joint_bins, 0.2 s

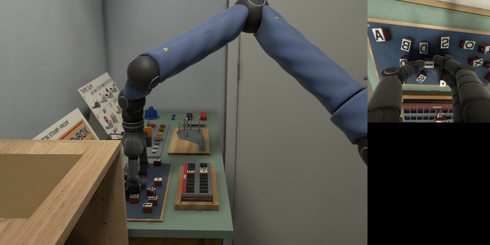R joints -26 134 15 103 -65 32 -123, 688 -572 39, -2 -5 -100, -36 -93 5, 17, tips 0 -20 176, 15 19 178, -15 20 178. Torso joints 383. Base. Camera 875 383 523, -32 -90 -29, -94 34 -1

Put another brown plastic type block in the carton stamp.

129 129 128 127 127 130 127 4 128 128 128 128 128 128 128 128 128 128 128 128 128
